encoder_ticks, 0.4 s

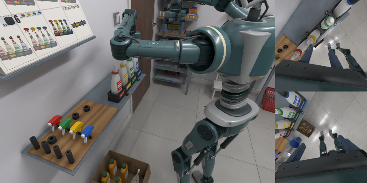R joints 114 2 -87 78 -67 98 -101, 411 69 355, 0 0 -100, 0 -100 0, 110. L joints 88 56 -74 94 89 -104 22, 481 317 254, 1 1 -100, -28 -96 -2, 52. Torso joints 480. Base. Camera -356 733 611, 72 -40 -56, -48 -87 1
3342,2068,1053,2937,1282,3159,894,110,3051,2690,1201,3123,3062,862,2294,52,480,0,0,2048

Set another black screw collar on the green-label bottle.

3343,2067,1053,2937,1282,3159,894,110,3010,2841,1207,3241,3076,893,2468,52,480,0,0,2048
